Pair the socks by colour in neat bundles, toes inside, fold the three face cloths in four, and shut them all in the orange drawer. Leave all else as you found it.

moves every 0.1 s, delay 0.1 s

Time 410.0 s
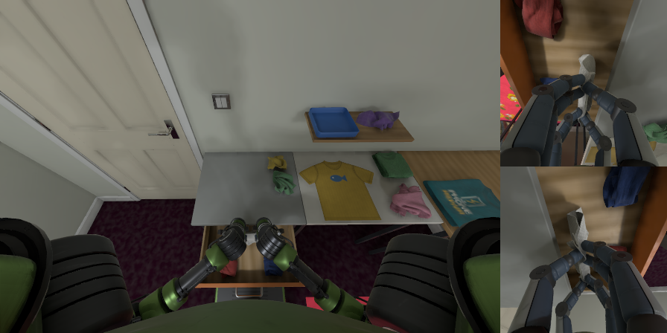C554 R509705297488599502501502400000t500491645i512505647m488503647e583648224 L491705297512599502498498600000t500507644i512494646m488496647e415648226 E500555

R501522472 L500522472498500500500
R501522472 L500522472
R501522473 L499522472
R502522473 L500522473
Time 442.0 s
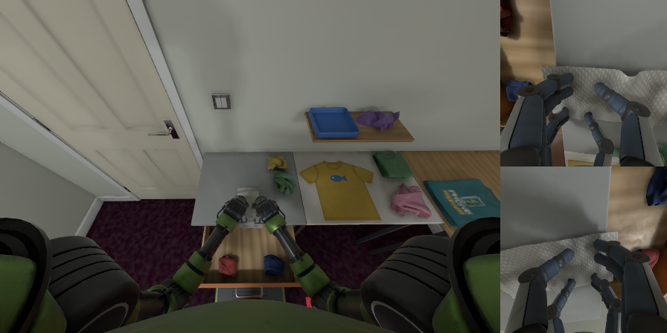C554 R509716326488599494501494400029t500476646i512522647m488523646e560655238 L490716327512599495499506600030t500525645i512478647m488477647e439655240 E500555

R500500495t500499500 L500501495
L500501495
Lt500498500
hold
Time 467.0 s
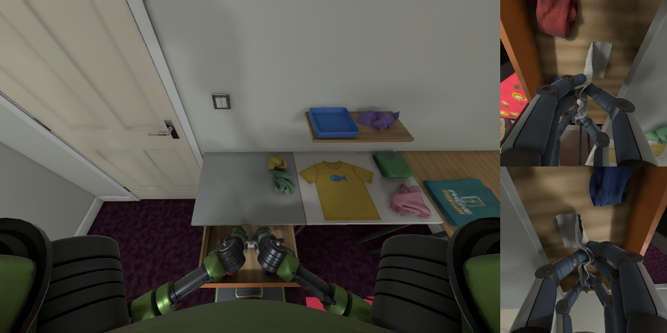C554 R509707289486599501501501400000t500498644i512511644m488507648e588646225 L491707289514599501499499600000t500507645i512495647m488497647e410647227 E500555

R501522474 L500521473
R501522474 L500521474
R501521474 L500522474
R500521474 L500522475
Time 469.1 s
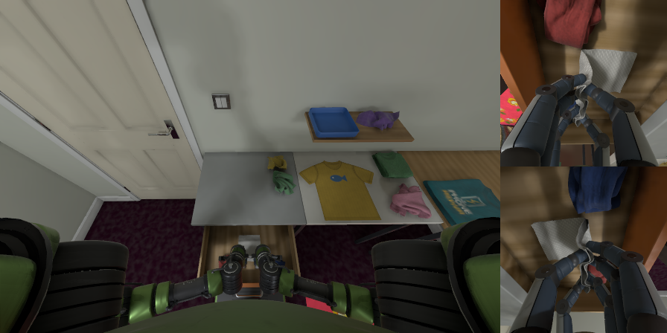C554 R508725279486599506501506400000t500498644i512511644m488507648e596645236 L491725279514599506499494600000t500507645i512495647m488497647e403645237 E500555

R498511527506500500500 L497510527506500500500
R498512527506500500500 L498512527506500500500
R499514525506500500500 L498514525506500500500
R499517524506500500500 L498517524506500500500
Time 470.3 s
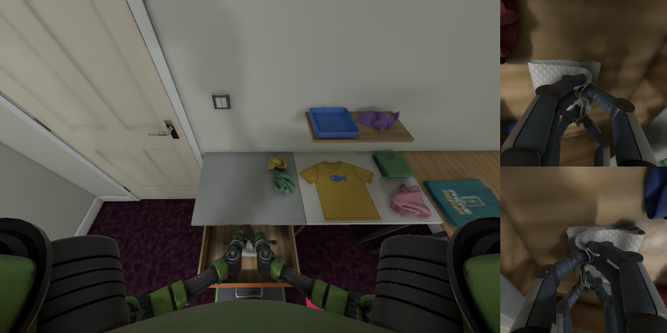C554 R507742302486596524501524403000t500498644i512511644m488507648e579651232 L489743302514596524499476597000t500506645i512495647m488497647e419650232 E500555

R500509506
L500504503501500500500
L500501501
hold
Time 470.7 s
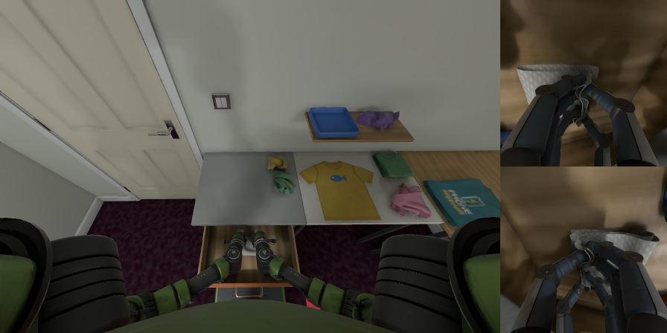C554 R507745304486596525501526403000t500498644i512511643m488507648e577651233 L489745303514596525499475597000t500506645i512495647m488497647e420651232 E500555

hold
R501498498499500500500 L500497498
R501495496498500500500 L500495496498499500500
R501492495496500500500 L499492495497499500500
R500490493495500500500 L499490493495499500500
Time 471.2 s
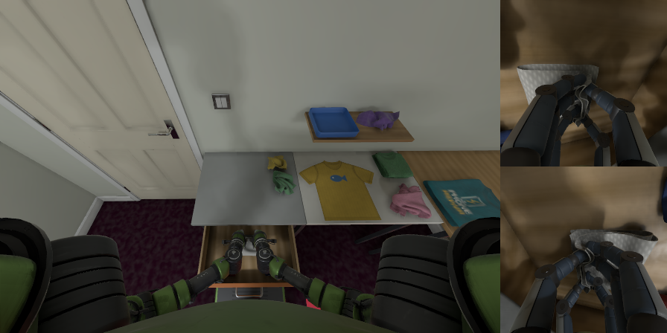C554 R507744303486596524501524403000t500498644i512511643m488507648e578651232 L489744303514596524499476597000t500506645i512495647m488497647e420651232 E500555

R500490491493501500500 L499490491494500500500
R501491489492501500500 L500490490492500500500
R501494488491500500500 L500493488491500500500
R501497488490500500500 L500496488490500500500
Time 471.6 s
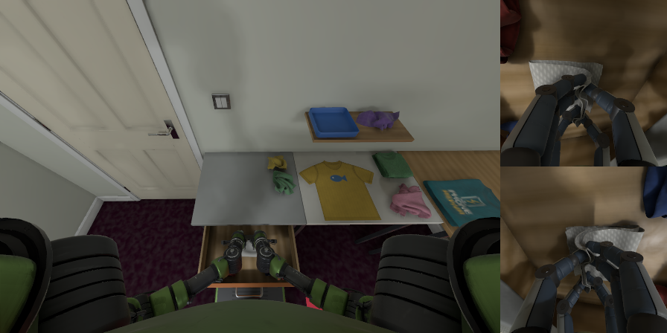C554 R507741301486597518501518402000t500498644i512511643m488507648e579651231 L489741301514597519498481598000t500506645i512495647m488497647e418650231 E500555

R500501490491500500500 L500501489491500500500
R500504493492500500500 L500505493492500500500
R500508497493500500500 L500508497493500500500
R500510500494500500500 L499510500494500500500
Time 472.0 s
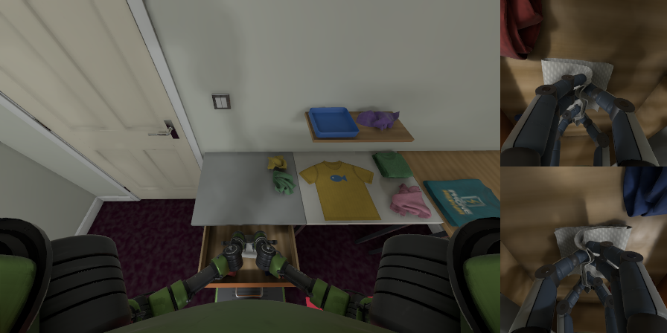C554 R507741297486599508501508400000t500498644i512511644m488507648e578650230 L489741297514599509498491600000t500506645i512495647m488497647e419650230 E500555

R500510502 L499510502
R501508502497500499500 L500508502497500500500
R501506501 L500505501
L499503500
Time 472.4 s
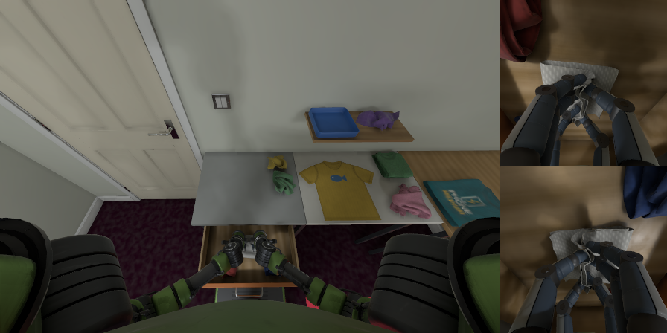C554 R507744297486599502501503400000t500498644i512511644m488507648e575651231 L489744297514599503498497600000t500506645i512495647m488497647e422651230 E500555

R500501500
hold
hold
hold
Rt500526482m500473485 Lt500470480i500524485m500526484
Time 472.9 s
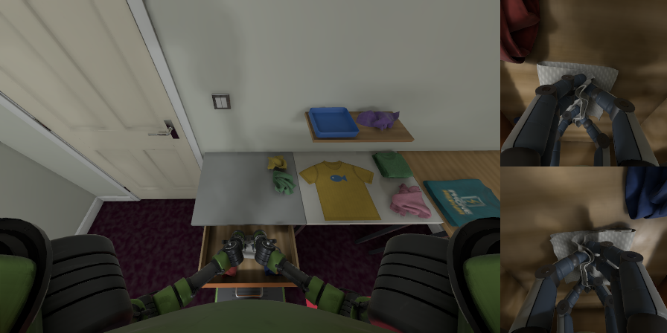C554 R507745298486599502501502400000t500498644i512511644m488507648e575651231 L489745297514599502498498600000t500506645i512495647m488497647e422651230 E500555

Rt500514490i500493497m500484491 Lt500482488i500513491m500513491
Rt500488500i500509502m500507498 Lt500507498i500490498m500489498
Rt500473502i500520503m500519499 Lt500521501i500474500m500478500
Rt500472502i500523503m500528499 Lt500530501i500471500m500471500
Rt500473501m500524500 Li500476501m500475501
Rt500487500i500507500m500513500 Lt500513500i500489500m500486500
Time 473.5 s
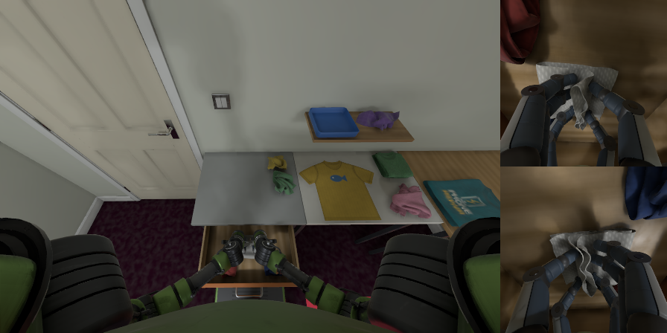C554 R507745297487599502501502400036t500475645i512529646m488526646e575651231 L489745297514599502498498600036t500527646i512473646m488476647e422651230 E500555

Rm500504500 Lt500503500i500497500m500495500
hold
hold
hold
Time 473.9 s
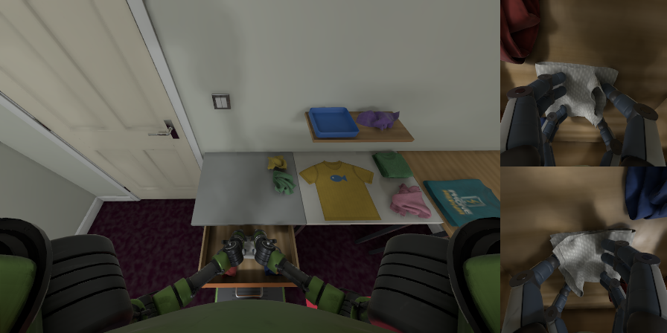C554 R507745297486599502501502400051t500465645i512533646m488533646e575651231 L489745297514599502498498600050t500534645i512467646m488467647e422651230 E500555

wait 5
R500498501501500501500 L500498501501500500500
R500496502502500501500 L501496502502500500500
R500494503504500501500 L501494503503501500500
R500492503505499500500 L501492503504501500500
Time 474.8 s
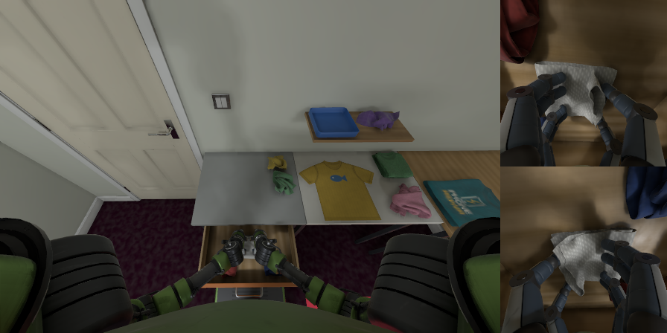C554 R507744298486599503501503400051t500465645i512533646m488533646e575651230 L489744298514599504498497600050t500534645i512467646m488467647e422651230 E500555

R500490503505499500500 L500491503505500500500
R500489502504500500500 L500489502504500500500
R500489501503500500500 L500489501503500500500
R500489500503500500500 L500489501503500500500
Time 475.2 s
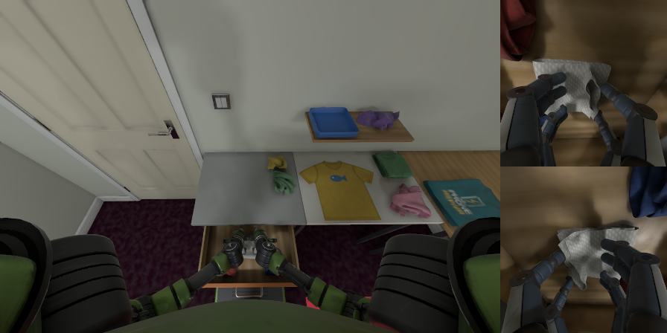C554 R507741299486599508501508400051t500465645i512533646m488533646e577651230 L489741299514599508499492600050t500534645i512467646m488467647e420650229 E500555

R500491500 L500490500
R500492500 L500492500
L500495499501500500500
hold
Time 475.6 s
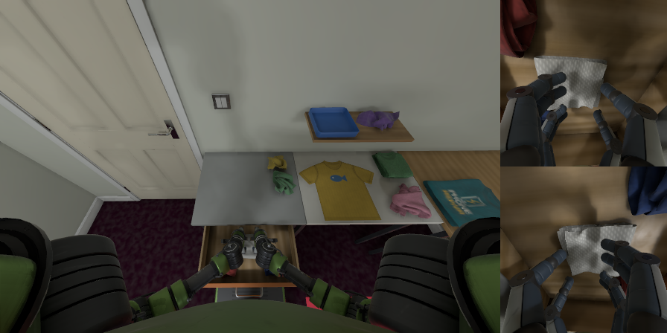C554 R507739299486598510501510401051t500465645i512533646m488533646e578650229 L489738299514599510499490599050t500534645i512467646m488467647e419650229 E500555

hold
L500499500
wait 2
R500501497 L500502498
R500503495499500500500 L500504495499500500500
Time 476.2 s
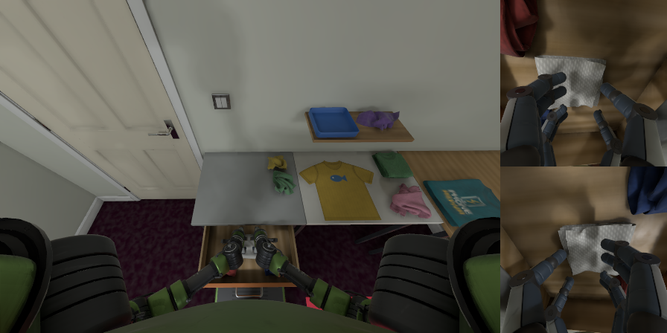C554 R507738299486598510501510401051t500465645i512533646m488533646e579650229 L489738299514598511499489599050t500534645i512467646m488467647e418650229 E500555

R500506492498500500500 L500506493498500500500
R500508491497500500500 L500507491496500500500
R500509490497500500500 L500509490496500500500
R500510490496500499500 L500511489495500500500
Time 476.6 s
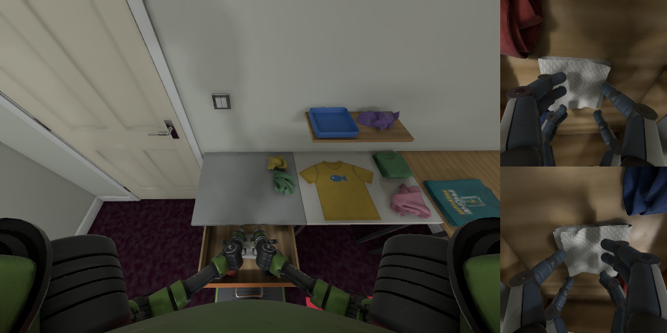C554 R507740297486599508501508400051t500465645i512533646m488533646e579650230 L489740297514599508499492600050t500534645i512467646m488467647e418650229 E500555

R500511490496500499500 L500512490496500500500
R500511491496500500500 L500511492496500500500
R500510493 L500510493497500500500
R500508495498500500500 L500508495
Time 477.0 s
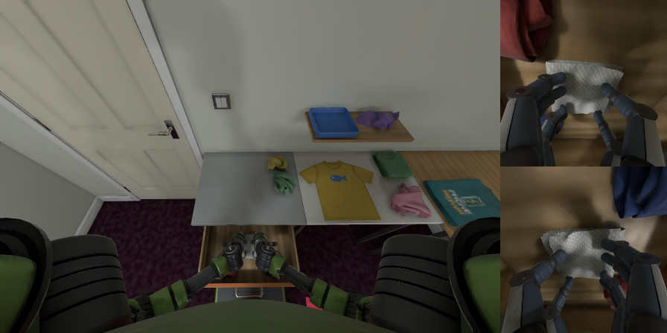C554 R507743294486599504501504400051t500465645i512533646m488533646e578651231 L489743294514599504499496600050t500534645i512467646m488467647e419650230 E500555

R500505497 L500505496
R500503498 L500502498499500500500
L500501499
hold
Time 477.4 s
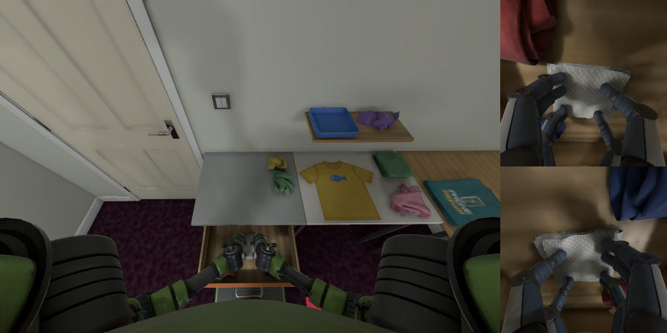C554 R507745293486599502501502400051t500465645i512533646m488533646e578651231 L489745293514599502499498600050t500534645i512467646m488467647e419650230 E500555

hold
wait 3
L500501500
hold
hold
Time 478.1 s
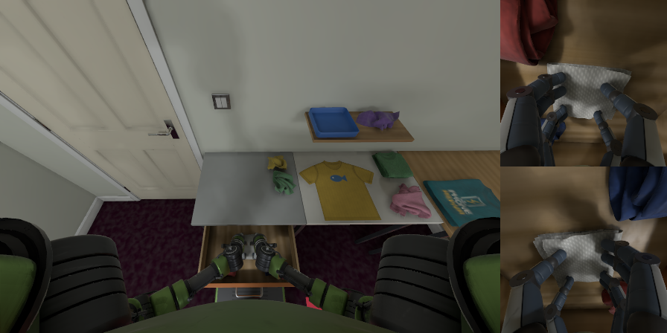C554 R507745293486599502501502400051t500465645i512533646m488533646e578651231 L489746293514599502499499600050t500534645i512467646m488467647e419650230 E500555

R500501499 L500501500
hold
R500500500 L501501499
R500499501 L501501501
R500500503 L500502503
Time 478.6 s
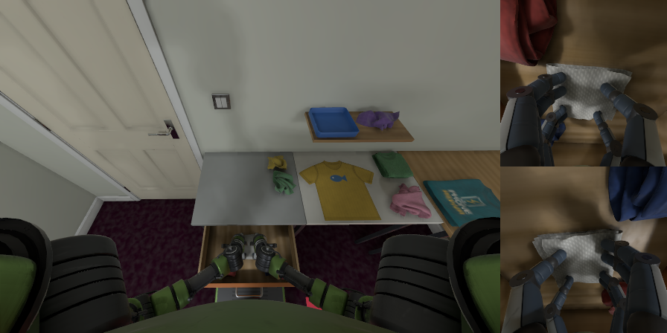C554 R507746293486599502501502400051t500465645i512533646m488533646e578651231 L489746293514599502499499600050t500534645i512467646m488467647e420650231 E500555

R501500507 L501502507
R501501511 L501501510
R503500514 L503501514i500501501
R505500515 L505501515i500502501
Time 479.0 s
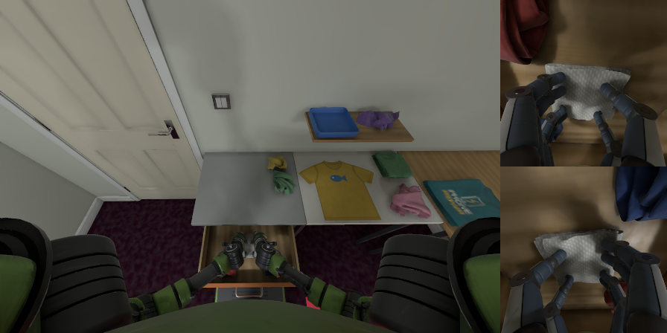C554 R507746295486599502501502400051t500465645i512533646m488533646e577651231 L490746295514599501499499600050t500534645i512466646m488467647e421651231 E500555

R510500515 L509500515
R515501513 L514500513
R521501509 L520500510
R526502505 L526499506i500502500
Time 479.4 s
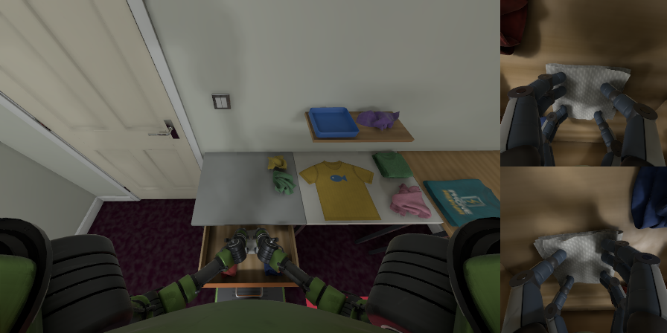C554 R511746300486599502501502400051t500465645i512533646m488533646e574651228 L494746300514599501499499600050t500534645i512467647m488467647e426652234 E500555

R531502503 L532498503
R536503501i500500501 L536498501
R539503500 L538497500
R540504500 L539497500i500499500
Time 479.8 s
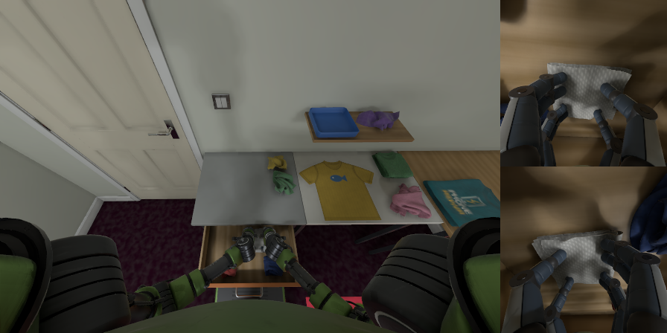C554 R520746301486599502501502400050t500465645i512532646m488533646e573650223 L503746301514599502499498600049t500534645i512468647m488467647e430654238 E500555

R540505499i500502501 L540499500
R540505499 L539500500
R538505499 L537501500
R535505500i500504502 L533501500
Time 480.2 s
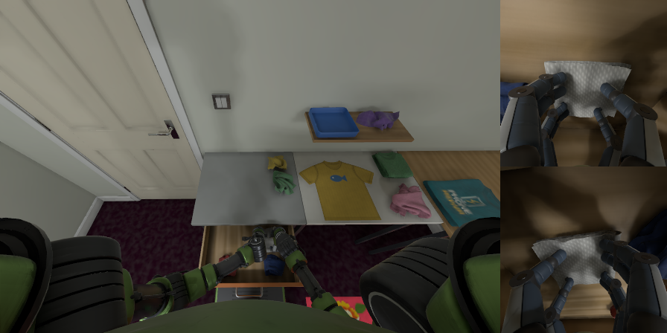C554 R532747301486599501501501400050t500465645i512531645m488533646e568648215 L516746301514599502499498600050t500534645i512467647m488467647e438655245 E500555

R529505499 L528501500
R521505499501501499500i500505502 L522501500
R512505498i500505503 L516501500
Ri500506503
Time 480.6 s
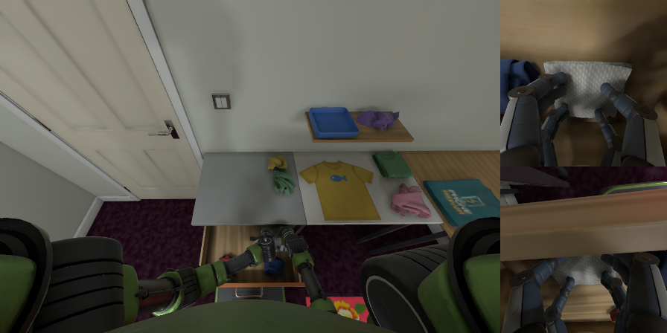C554 R541747302486599502500502400050t500465645i512531645m488533646e560647210 L524746301514599502499498600050t500534645i512467647m488467647e446655249 E500555

hold
Ri500506503
hold
Ri500507502
R500505497i500507502 L500499500
R500500496i500508502 L499495499i500499500
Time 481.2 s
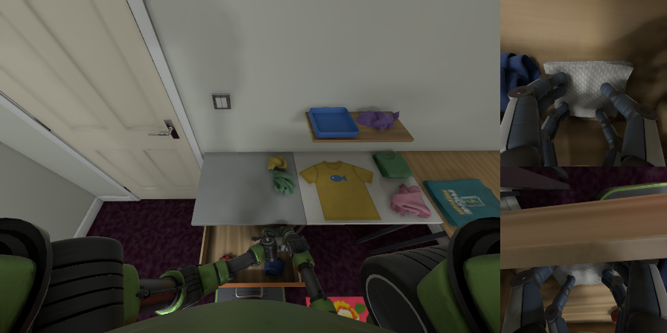C554 R541748301487599502500502400050t500465645i512531646m488533646e559649210 L525747301514599502499499600050t500534645i512467647m488467647e447657249 E500555

R500495494501498501500 L497489498
R499487490502498501500i500508502 L495483494502501500500
R498480487503498501500 L494478490503501500500
R498474484505499501500i500500499 L492474487505501499500
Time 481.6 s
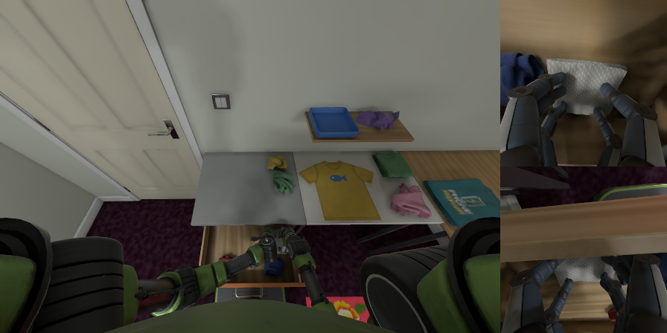C554 R542743299486599503501503400054t500465645i512539648m488533646e559645205 L524741299514599503499497600050t500534645i512467647m488467647e444655247 E500555

R498470484506499501500i500495498 L490471485505500500500
R497468486506499501500 L489468486505500500500
R496466489505499501500i500496499 L489467489505500500500
R495465493505500501500 L488466492505500500500
